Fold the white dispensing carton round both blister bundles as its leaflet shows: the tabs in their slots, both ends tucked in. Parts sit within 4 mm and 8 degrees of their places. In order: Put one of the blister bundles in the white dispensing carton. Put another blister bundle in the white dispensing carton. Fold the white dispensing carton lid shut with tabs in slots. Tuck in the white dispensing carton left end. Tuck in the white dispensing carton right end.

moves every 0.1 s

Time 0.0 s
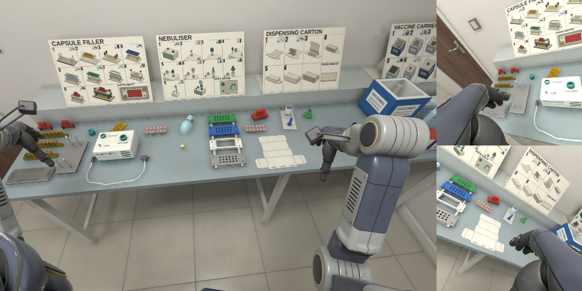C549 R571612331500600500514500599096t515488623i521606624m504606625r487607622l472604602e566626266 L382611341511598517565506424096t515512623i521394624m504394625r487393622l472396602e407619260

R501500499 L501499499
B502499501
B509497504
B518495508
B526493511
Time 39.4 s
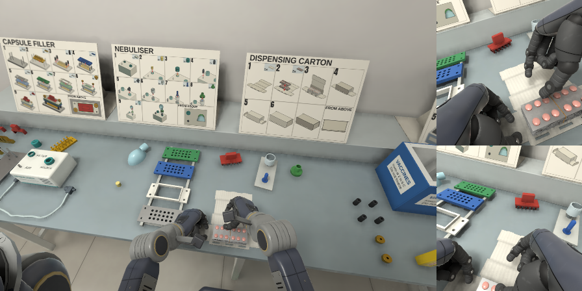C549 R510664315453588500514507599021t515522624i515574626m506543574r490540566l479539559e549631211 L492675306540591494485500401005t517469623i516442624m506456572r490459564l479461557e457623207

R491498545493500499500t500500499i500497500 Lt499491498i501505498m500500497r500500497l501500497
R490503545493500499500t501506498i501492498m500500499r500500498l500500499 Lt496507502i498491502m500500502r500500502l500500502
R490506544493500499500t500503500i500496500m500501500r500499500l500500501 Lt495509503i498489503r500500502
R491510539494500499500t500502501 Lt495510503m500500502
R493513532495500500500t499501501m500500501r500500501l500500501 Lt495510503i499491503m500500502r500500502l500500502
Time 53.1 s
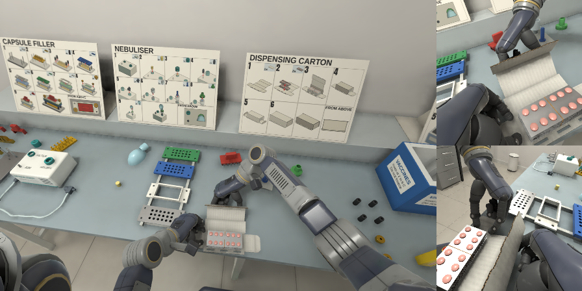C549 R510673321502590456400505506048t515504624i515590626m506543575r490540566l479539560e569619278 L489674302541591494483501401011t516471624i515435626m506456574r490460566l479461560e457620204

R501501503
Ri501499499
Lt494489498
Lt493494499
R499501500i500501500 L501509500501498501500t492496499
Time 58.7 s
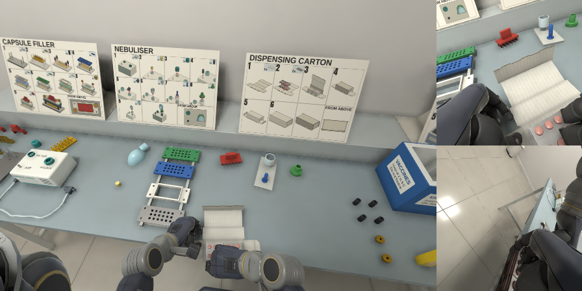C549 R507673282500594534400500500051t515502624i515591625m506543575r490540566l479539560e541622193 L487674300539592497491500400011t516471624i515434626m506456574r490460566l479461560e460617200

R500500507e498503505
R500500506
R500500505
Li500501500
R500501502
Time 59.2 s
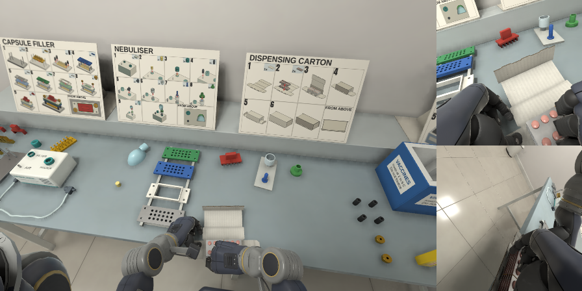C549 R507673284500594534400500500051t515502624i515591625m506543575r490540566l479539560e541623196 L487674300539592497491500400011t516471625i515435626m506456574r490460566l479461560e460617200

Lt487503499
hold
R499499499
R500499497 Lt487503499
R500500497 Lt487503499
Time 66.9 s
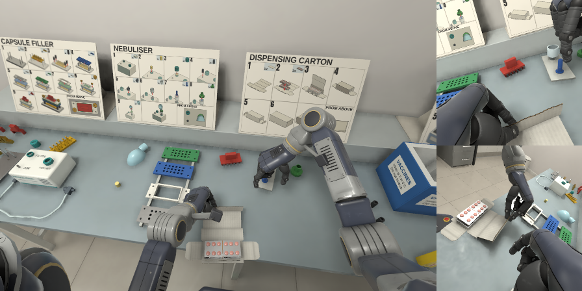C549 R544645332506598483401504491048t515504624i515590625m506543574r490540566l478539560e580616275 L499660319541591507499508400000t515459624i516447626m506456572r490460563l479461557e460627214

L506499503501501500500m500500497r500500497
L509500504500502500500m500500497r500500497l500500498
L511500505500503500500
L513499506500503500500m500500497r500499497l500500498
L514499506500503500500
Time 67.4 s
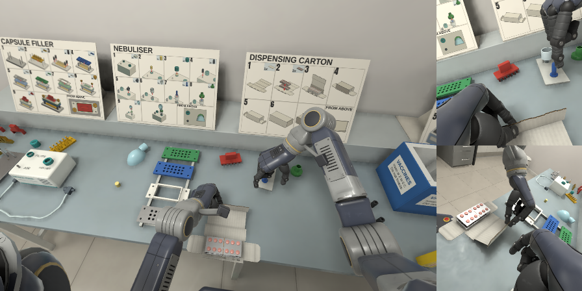C549 R544645332506598483401505491048t515504624i515590625m506543574r490540566l478539560e580616275 L505660322540591505495508400000t515459624i516447626m506456567r491460559l479460553e458629220

L514500506500503499500m500500497l500499498
L514500506500503499500t502489496m500500497r499499499
L514499506500503500500
L514499506500503500500
L513499506501503500500m500499499r500499499l500499499
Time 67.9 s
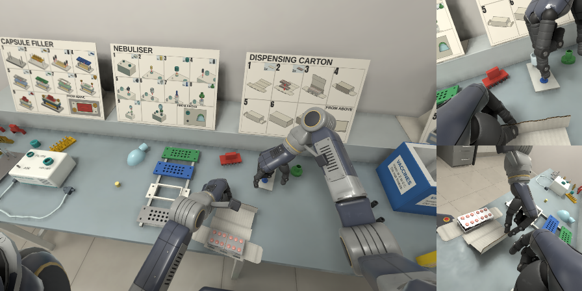C549 R544645332506598483401505491048t515504624i515590625m506543574r490540566l478539560e580616275 L512660325541591503490508401000t515459624i516448626m506456563r490458557l479459552e454633230

L512499505501503500500
L511499504500502499500
L508500503
L506499503500501500500
L504499501
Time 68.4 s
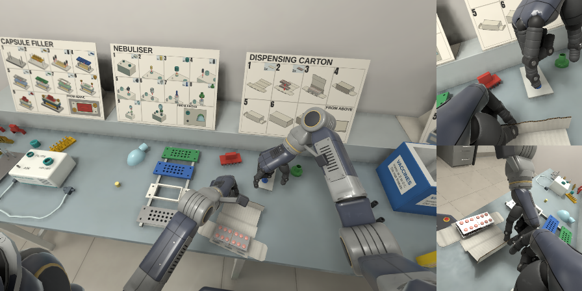C549 R544645331506598483401505491048t515504624i515590625m506543574r490540566l478539560e580616275 L518660328541591501486508401000t514459624i516448626m506455562r490458556l478458551e450634238

L502499500500501500500
hold
hold
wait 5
L499499499501498500500
L499499499501495500500
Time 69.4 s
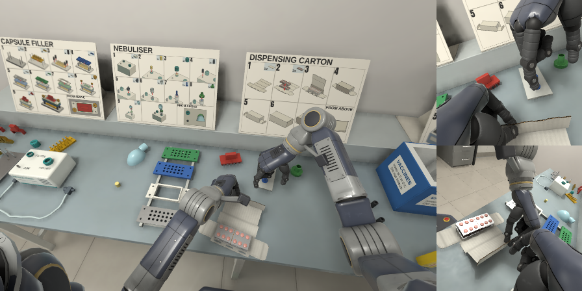C549 R544645331506598483401504491048t515504624i515590625m506543574r490540566l478539560e580616275 L519660328541591502486508401000t514459624i516448626m506455562r490458556l478458551e450634239

L500499498500492500500
L500499498500489500500
L500500498500488500500t504489496r500499500
L500500498500489500500
L499500499500491500500
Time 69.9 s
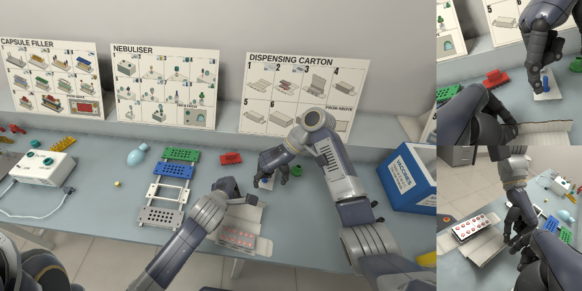C549 R544645332506598483401504491048t515504624i515590625m506543574r490540566l478539560e580616275 L519660328540591510505508400000t515459624i516448626m506455562r490457556l478458551e449634239

L499500499500494500500
L499499499500497500500
hold
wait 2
Lt502494498i501506498
L500500499t500501500i500501500
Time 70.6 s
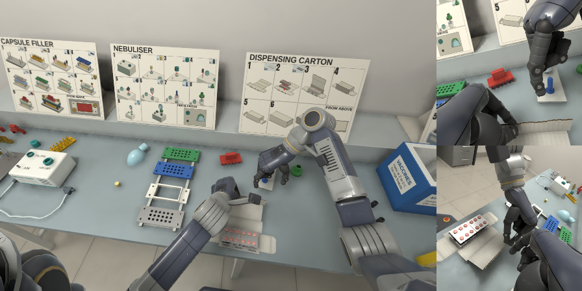C549 R544645332506598483401504491048t515504624i515590625m506543574r490540566l478539560e580616275 L519660328540591512511508401000t515459624i516448626m506455562r490457556l478458551e449634240

Lt500502500i500498500
Lt500503500i500497500
Lt501503500i500496500
Lt501508500i499491499m500500502r500501502l500501501
Lt500509500i498489499m500503504r500500504l501502505
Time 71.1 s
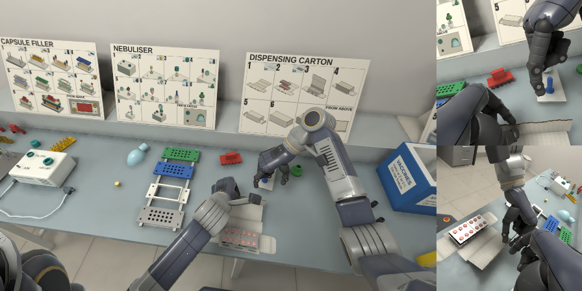C549 R544645332506598483401504491048t515504624i515590625m506543574r490540566l478539560e580616275 L519660328540591512511508401000t515463624i516444626m506455562r490457556l478458551e449634240

Li499491500m500501507r500502506l500501504
Lt500504500m500500504r500501503l501502504
Lm500500503r500503504l500501504
Lm500499504r500502503l501501504
Lt500501500l500499503
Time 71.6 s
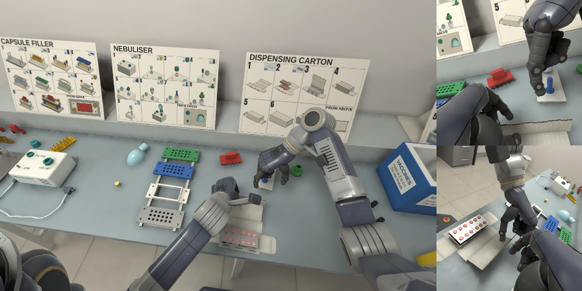C549 R544645332506598483401504491048t515504624i515590625m506543574r490540566l478539560e580616275 L519660328540591512511508401012t515471624i515433626m507457569r490460562l479461557e449634240

L499499499m500499504r500500502l500500502
Ll500500501
L500497499
L500494499m500500501r500499501
L499490499
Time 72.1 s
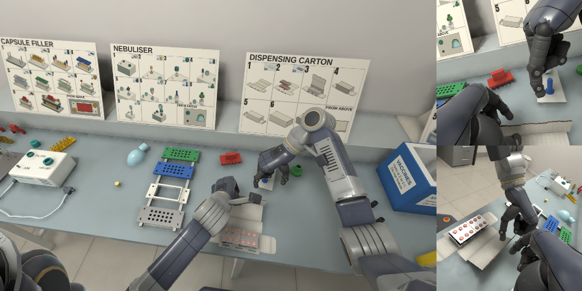C549 R544645332506598483401504491048t515504624i515590625m506543574r490540566l478539560e580616275 L519659328540591512511508401013t515472624i515434626m507456573r490460565l479461559e448634241

L499487499
R496500501499501500500 L494486494500502500500
R491501503498502500500 L485487487499504500500e514496471
R484502506497503500500 L476494478498507500500e524490449
R477504510496505500500 L472503468498509499500
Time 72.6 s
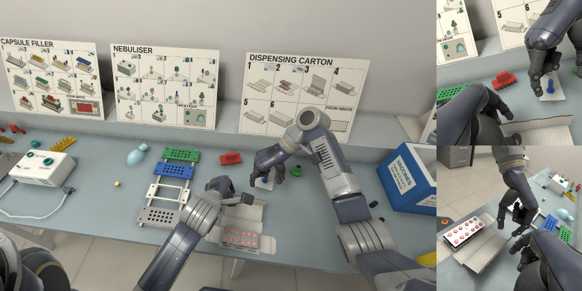C549 R540646333505598480400504493048t515504624i515590625m506543574r490540566l478539560e578615277 L513653323540591508505506400012t515472624i515434626m507456574r490460566l479461560e454632228

R471509512495507500500 L471514462498510500500
R467516512494508499500 L474524462498510501500
R471521510494508499500 L480531468498510501500
R480523505495507500500 L486534477498509501500
R488521500496505501500 L493532486498507500500
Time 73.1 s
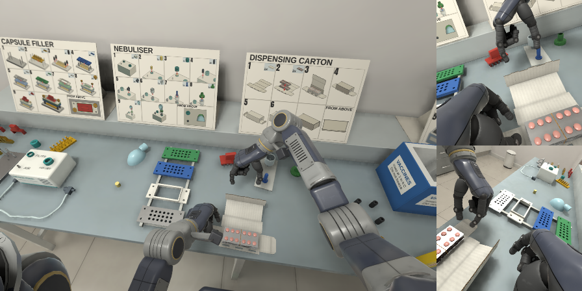C549 R526654339503595469400505505048t515504624i515590625m506543574r490540566l478539560e570612284 L502665306541591498488503401013t515472624i515434626m507456574r490460566l479461560e456622206

R495516497497504500500 L498527493498506500500
R499509497 L500519497499504501500
R500503498 L500511499499502501500
L500509498499501500500
R500500500
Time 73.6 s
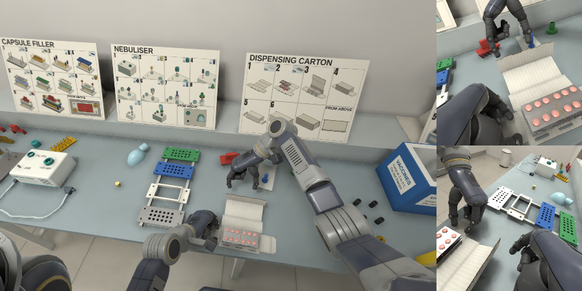C549 R524660339501594466401505510048t515504624i515590625m506543574r490540566l478539560e569613284 L500674304541591493480501402013t516473624i516434626m507456574r490460566l479461560e454624208

Li499501500
hold
Lt498499501
Lt497498501
Li499500499
R500498500
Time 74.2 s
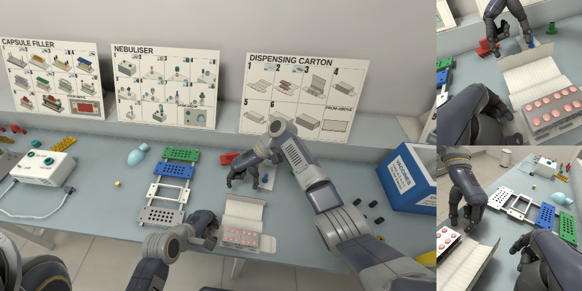C549 R524660339501594466401505510048t515504624i515590625m506543574r490540566l478539560e569613284 L500674304541591492480500402012t517472625i515435625m507456574r490460566l479461560e454624208

hold
Lt495499499
Li500499501
hold
R500501499 Lt494499500
R500507495499501501500
R499513490498501501500 L501508497500501501500t493498500
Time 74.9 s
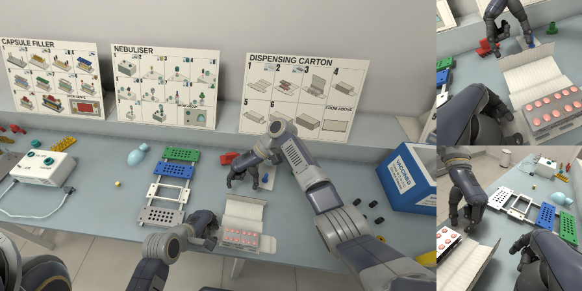C549 R524661338501594465401505510048t515504624i515590625m506543574r490540566l478539560e569614283 L500674304541591492480501402012t517472624i515436625m507456574r490460566l479461560e454624208

R498519489496500500500
R498522489494500500500 Li500498500
R498517489494500501500 L501509498t492499499
R498512488495500501500
R497510485
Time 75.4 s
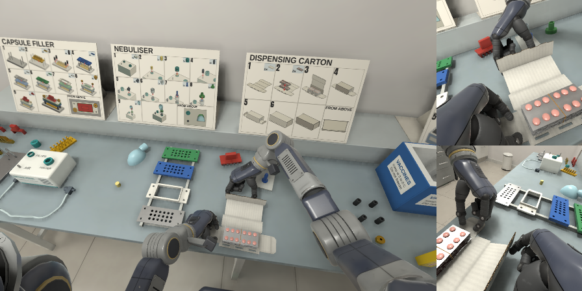C549 R523670332500590456401504510048t515504624i515590625m506543574r490540566l478539560e567616281 L500674304540591492479500402012t517472624i515435625m507456574r490460566l479461560e453624208

R496508482 Lt491500500i499498501
R496506482
R497504483 Lt491499500
R497503485
R498502487 Lt490500499
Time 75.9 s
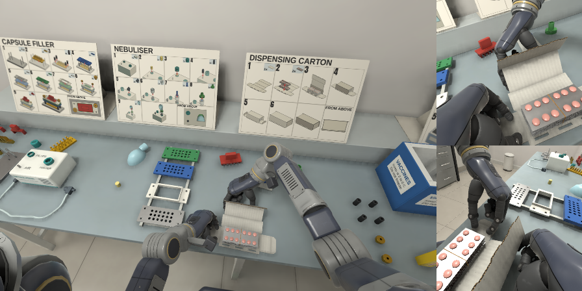C549 R521673323499590456401504510048t515504624i515590625m506543574r490540566l478539560e567622273 L500674304540591492480500402011t516472625i515435626m507456574r490460566l479461560e453624208

R499501491i501499500
R498499493
R498497494
R499495494 Li500497500
R498492492i500500501 L500509498
